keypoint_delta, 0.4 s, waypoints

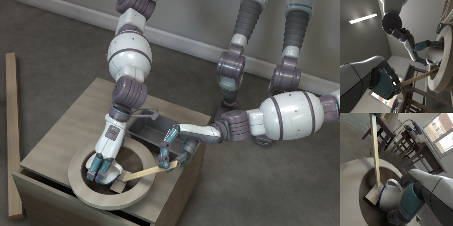R -155 1053 791, -28 96 1, -30 -8 -95, 74, tips 22 10 153, 29 106 154, 6 104 154. L 39 932 713, -51 34 -79, 73 66 -18, 0, tips 21 -47 153, 30 -67 154, 5 -66 154. Camera 1483, 4 71 70, 100 -5 0

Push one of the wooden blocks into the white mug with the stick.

R502501499486496491496499518t501529496i500481499m501491498 L489515505t500480492i499512495m501509495
